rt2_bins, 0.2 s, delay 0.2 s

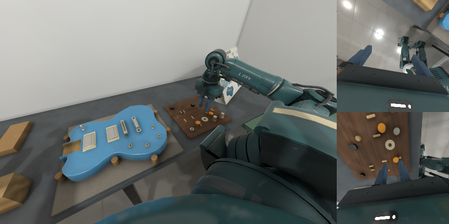R 292 -476 99, 1 1 -100, -97 24 -1, 29. L 279 369 339, 0 0 -100, 0 -100 0, 110. Base. Head -43 39. Camera 91 -59 419, 56 -53 -63, -69 -73 0

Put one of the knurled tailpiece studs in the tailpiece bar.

0 118 113 109 128 128 153 187 128 128 128 128 128 128 0 128 128 128 128 128
